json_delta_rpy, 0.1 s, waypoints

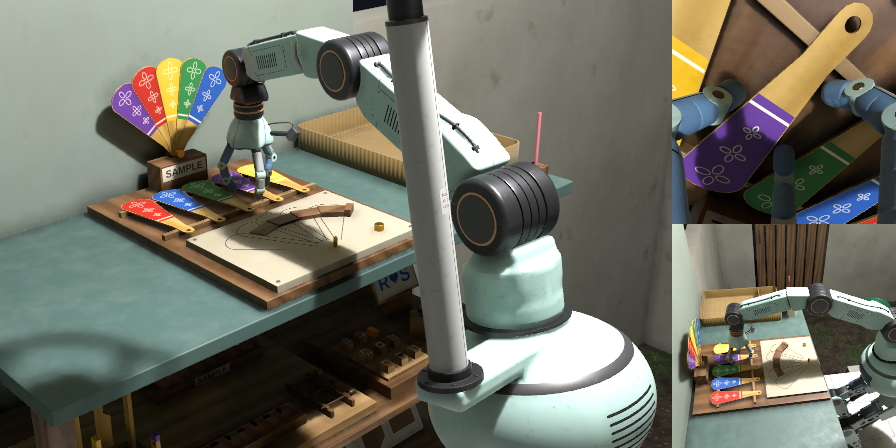R 647 -69 46, 0 0 -100, -15 99 0, 61, tips 0 -39 147, 33 19 147, -33 19 147. Base. Camera -823 1080 773, 67 -63 -40, -69 -73 -1

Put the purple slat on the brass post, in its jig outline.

{"arm": {"position": {"x": 0.0, "y": 0.0, "z": -6.0}, "rotation": {"roll": -0.1, "pitch": 0.3, "yaw": -0.2}, "thumb": {"thumb_x": 0.0, "thumb_y": 0.2, "thumb_z": -0.8}, "index": {"index_x": 0.7, "index_y": 0.3, "index_z": 0.0}, "middle": {"middle_x": -0.7, "middle_y": 0.3, "middle_z": 0.0}}, "base": {"forward": 0.4, "left": 0.5, "turn_left": 0.0}}
